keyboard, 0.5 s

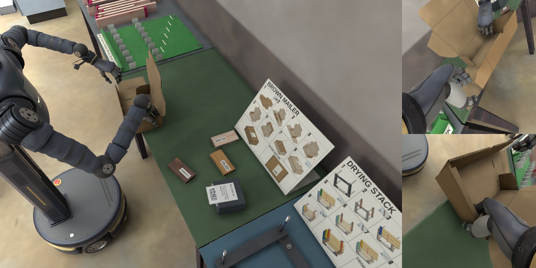R -225 1107 923, 47 88 -9, -50 35 79, 3, tips 19 39 123, 21 60 123, 4 56 123, -12 54 120, -22 57 108. L -477 1072 1198, 24 97 -6, -94 25 25, 37, tips 15 -21 124, 21 -73 125, 4 -73 125, -12 -73 122, -27 -75 109. Base. Camera 1933, 0 79 61, 100 0 0

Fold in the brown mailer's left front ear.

R> x3 ring 1 2 1 L> d40 f6 s39 i1 e7 j2 x14 thumb 0 -6 0 index 0 3 0 middle 0 3 0 ring 0 3 0 little 0 3 0
